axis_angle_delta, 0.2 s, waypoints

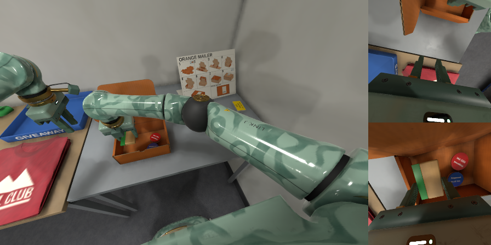R 510 134 103, 14 -2 -99, -2 -100 2, 59. L 541 306 195, 0 2 -100, -100 2 0, 30. Base. Head -16 49. Camera 150 -21 548, 63 -18 -76, -27 -96 0

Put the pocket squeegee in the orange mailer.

right position: -0.1 -0.1 -4.7; rotation: 0.51 -0.83 -0.24 0.1; gripper: 5.2
left position: 0.0 0.0 0.0
base: 0.0 0.0 0.0
